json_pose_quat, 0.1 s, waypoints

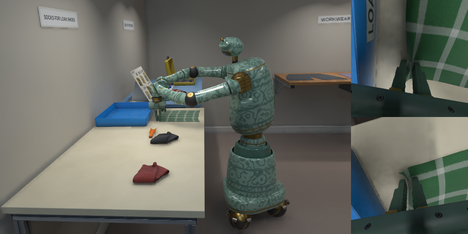R 647 -126 13, -3 1 -100, -100 2 3, 11. L 651 114 13, -3 1 -100, -100 2 3, 12. Base. Camera 334 2019 566, 10 -96 -27, -99 -9 -4
{"right": {"position": [0.647, -0.126, 0.013], "rotation": [0.009, 0.701, -0.713, -0.015], "gripper": 0.011}, "left": {"position": [0.651, 0.114, 0.013], "rotation": [0.005, 0.701, -0.713, -0.015], "gripper": 0.012}, "base": [0.000, 0.000, 0.000]}

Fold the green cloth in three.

{"right": {"position": [0.645, -0.127, 0.007], "rotation": [0.012, 0.700, -0.713, -0.017], "gripper": 0.012}, "left": {"position": [0.648, 0.115, 0.005], "rotation": [0.006, 0.701, -0.712, -0.018], "gripper": 0.013}}
